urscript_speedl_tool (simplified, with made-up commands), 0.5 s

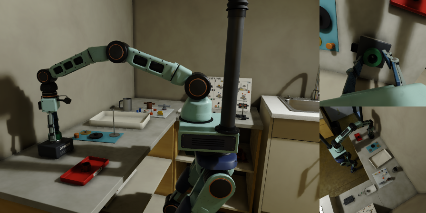R -505 394 1009, 1 100 0, 22 0 -98, 68. Camera 494, 0 24 97, 100 -1 0

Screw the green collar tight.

speedl(in_tool([0.000, 0.000, 0.001, -0.01, 0.01, -2.21]), a=5)
rq_move(130)
